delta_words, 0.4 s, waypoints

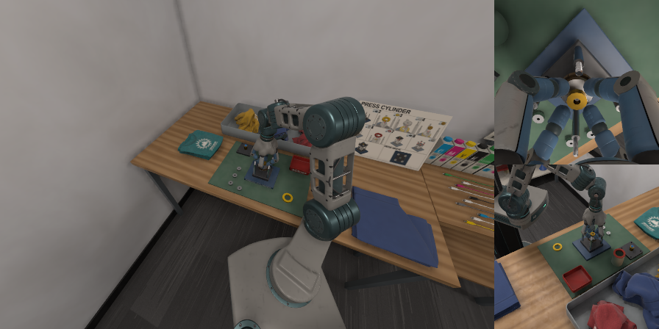R 83 621 542, 0 100 0, -35 0 -94, 31, tips 0 -25 158, 25 0 158, 0 25 158, -25 0 157. Base. Camera 733, 0 76 65, 100 0 0

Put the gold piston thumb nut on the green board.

R right 0 tipaway 0 close 11t500505500i494500500m500494500r505500500 B500500500
